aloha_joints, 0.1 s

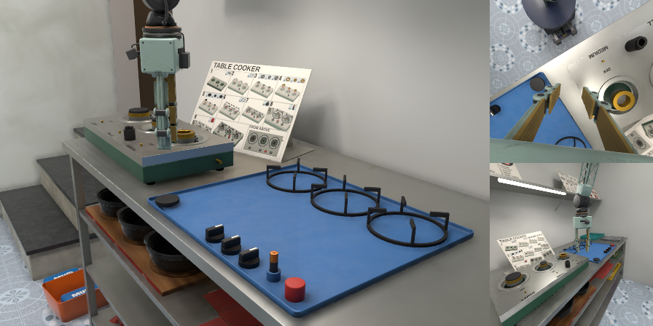R joints 15 36 118 3 26 21, 672 -164 135, 1 2 -100, 61 79 2, 60. Torso joints 148. Base. Camera 191 -1209 427, 54 79 -30, 83 -56 0
[0.260, 0.624, 2.066, 0.044, 0.451, 0.359, 0.34, 0.148, 0.000, 0.000, 0.000]

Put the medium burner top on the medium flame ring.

[0.331, 0.641, 2.081, 0.004, 0.420, 0.339, 0.34, 0.148, 0.000, 0.000, 0.000]
